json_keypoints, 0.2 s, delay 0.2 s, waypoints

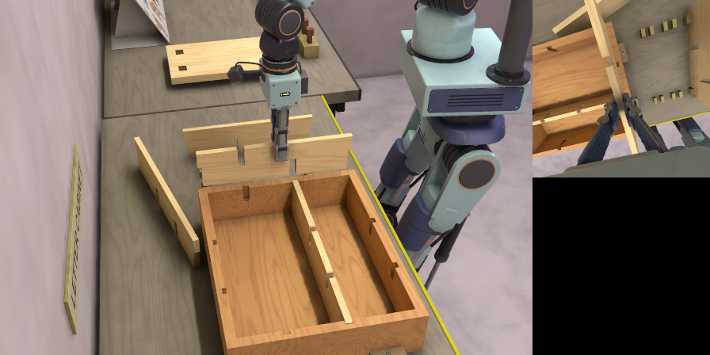R 407 276 179, 0 -1 -100, 16 -99 1, 11. Base. Camera 462 1353 920, -2 -80 -60, -100 3 -1
{"arm": {"points": [407.7, 276.8, 299.3, 405.0, 291.3, 179.1, 409.9, 260.5, 179.4]}, "base": [0.0, 0.0, 0.000]}

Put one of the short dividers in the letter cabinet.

{"arm": {"points": [391.7, 328.2, 299.8, 389.7, 338.3, 179.8, 393.0, 318.5, 179.8]}, "base": [-0.2, -0.3, 0.000]}
